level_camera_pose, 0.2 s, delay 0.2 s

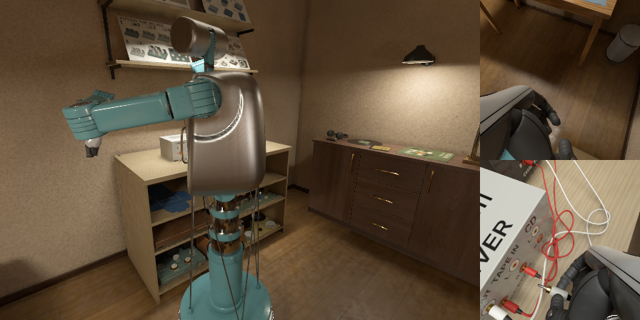R -222 359 1497, -75 66 -8, 53 67 52, 1, tips 17 34 107, 19 56 108, 7 45 63. L -592 249 950, -39 68 62, 0 -67 74, 13, tips 17 -27 106, 18 -67 108, 7 -44 74. Base. Camera 1276, 0 29 96, 100 -1 0
R445590624425566492553567552001t500500500i500500500m500500500 L352562488461568562500433574013t500500500i500500500m500500500 B500500500

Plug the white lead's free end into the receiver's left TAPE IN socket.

R444593625426567495557567548000t501509495i502491495m500500499 L352562487461568562500433574013t499499500
